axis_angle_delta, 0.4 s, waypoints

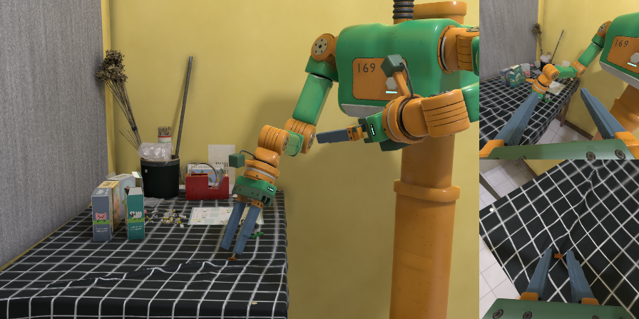R 451 -97 32, 49 1 -87, 2 -100 0, 27. L 366 100 273, -29 -94 -20, -94 23 25, 80. Camera 1075 654 378, -64 -75 -18, -76 65 0

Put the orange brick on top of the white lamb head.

right position: 0.1 0.0 -2.0; rotation: -0.10 0.12 -0.99 0.5
left position: -0.1 0.0 0.0; rotation: 0.61 -0.79 0.06 0.1
